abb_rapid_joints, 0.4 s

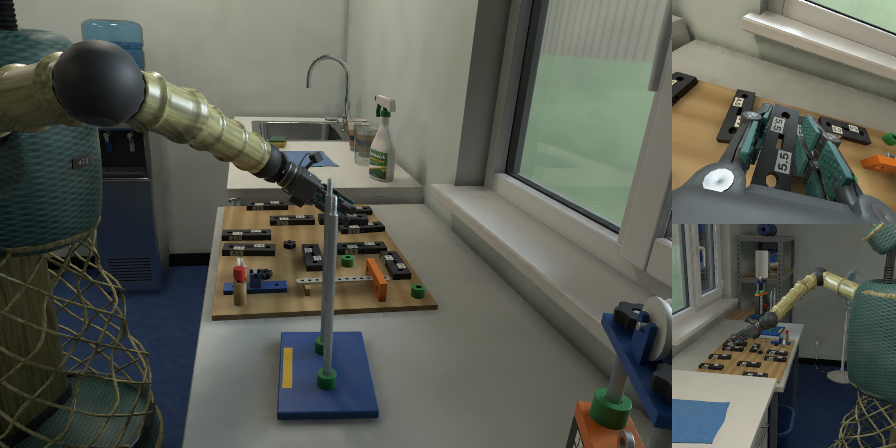R joints 104 18 64 110 30 56 99, 799 161 99, 77 33 -54, 40 -92 0, 40. Torso joints 620. Base. Camera 1065 -971 494, -23 91 -35, 97 26 4
MoveAbsJ [104.4,18.2,64.1,109.9,30.3,56.0,99.1], vmax, fine, tool0;
g_MoveTo 39.7;
Set_torso [620.4];
Set_base [0.0,0.0,0.0];

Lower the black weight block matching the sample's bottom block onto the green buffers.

MoveAbsJ [111.7,21.6,63.9,113.4,43.5,65.2,99.2], vmax, fine, tool0;
g_MoveTo 28.2;
Set_torso [619.3];
